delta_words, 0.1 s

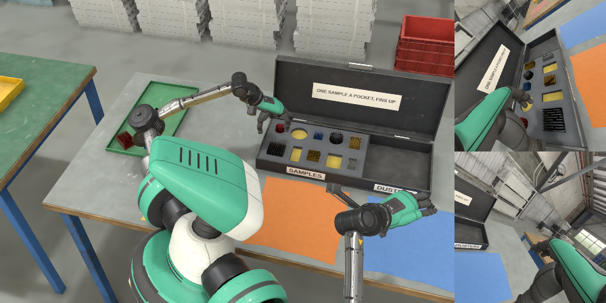R 356 938 678, 37 90 22, 78 -43 45, 96, tips 15 -12 123, 21 106 124, 4 106 125, -13 107 122, -28 104 102. L 90 1119 1192, 0 100 0, -99 0 -15, 72, tips 15 -3 125, 24 -90 126, 6 -90 125, -10 -40 66, -21 -39 60. Base. Camera 1253, -4 71 70, 100 6 0

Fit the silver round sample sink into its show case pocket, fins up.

R right 0 L left 45 down 1 away 17 ccw 6t500500500i500501500m500500500r500500500l500500500 B500500500
